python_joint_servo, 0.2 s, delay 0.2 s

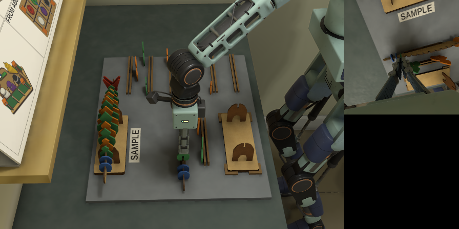R joints -41 56 -17 68 15 58 28, 566 325 113, 1 -1 -100, -9 -100 1, 3. Torso joints 403. Base. Camera 672 1150 1097, -6 -69 -72, -99 10 -1
arm.servo_j([-0.711, 0.983, -0.293, 1.184, 0.269, 1.014, 0.487])
arm.gripper.move(0.003)
torso.move(0.403)
base.move(0.000, 0.000, 0.000)

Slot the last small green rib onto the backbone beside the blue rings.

arm.servo_j([-0.709, 1.000, -0.289, 1.184, 0.272, 0.996, 0.486])
arm.gripper.move(0.000)
